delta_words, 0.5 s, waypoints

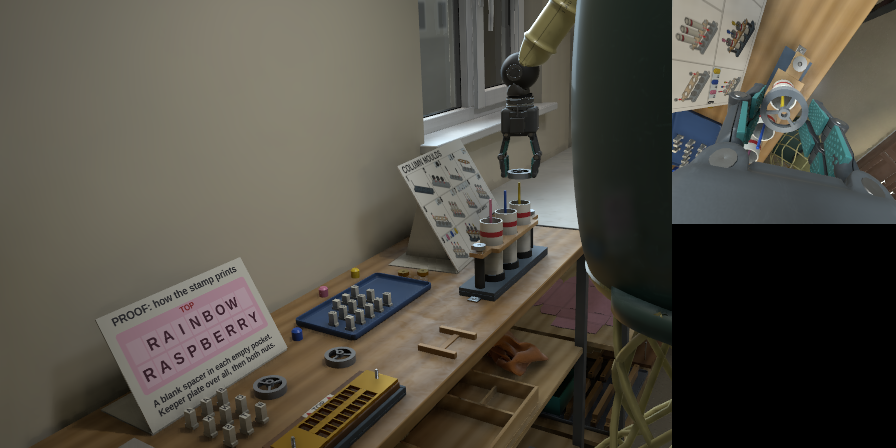R 420 320 1485, 0 100 1, 92 0 -40, 56. Camera 558, -2 27 96, 100 8 0

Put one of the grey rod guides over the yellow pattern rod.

R left 5 down 1 near 7 tipaway 0 close 11
